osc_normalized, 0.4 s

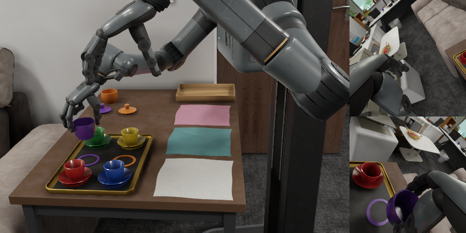R 574 32 119, 1 0 -100, 90 43 1, 65, tips 17 7 123, 27 88 125, 6 88 124, -14 43 56. L 416 442 389, 0 0 -100, -100 0 0, 96, tips 17 13 122, 29 -106 123, 6 -107 125, -18 -107 121. Base. Camera 377 1150 584, -7 -92 -38, -99 9 -4

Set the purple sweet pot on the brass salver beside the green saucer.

[-0.022, 0.151, -0.201, 0.008, 0.007, 0.031, -0.05, 0.000, 0.000, 0.000, 0.000, 0.000, 0.000, 0.000, 0.000, 0.000, 0.000, 0.000, 0.000, 0.000, 0.000, 0.000, 0.000, 0.000, 0.000, -1.00, 0.000, 0.000, 0.000, 0.000, 0.000, 0.000, 0.000, 0.000, 0.000, 0.000, 0.000, 0.000, 0.000, 0.000, 0.000]
